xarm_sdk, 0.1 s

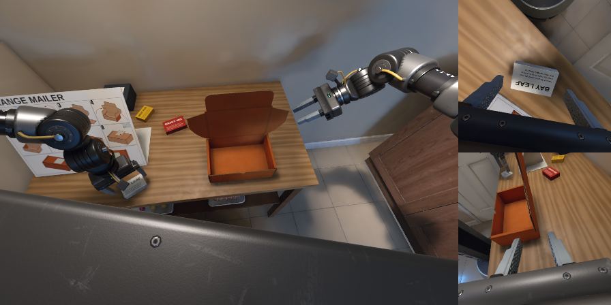R 586 -168 972, -21 78 -59, 97 24 -2, 46. L 296 396 855, 3 0 -100, -70 71 -2, 105. Base. Head 8 60. Camera 116 10 1476, 49 7 -87, 14 -99 0
right.set_servo_cartesian([586.0, -168.4, 972.2, -178.1, -53.8, 102.5])
right.set_gripper_position(353)
left.set_servo_cartesian([296.0, 396.2, 855.0, -179.0, 1.4, -135.2])
left.set_gripper_position(809)
base.move(0.0, 0.0, 0.0)
head.move(8.3, 60.2)

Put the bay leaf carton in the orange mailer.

right.set_servo_cartesian([586.1, -168.3, 972.1, -178.1, -53.8, 102.4])
left.set_servo_cartesian([297.4, 396.4, 827.9, -179.8, 0.2, -135.2])
left.set_gripper_position(786)
base.move(-0.1, 0.0, 0.0)
head.move(8.2, 60.2)
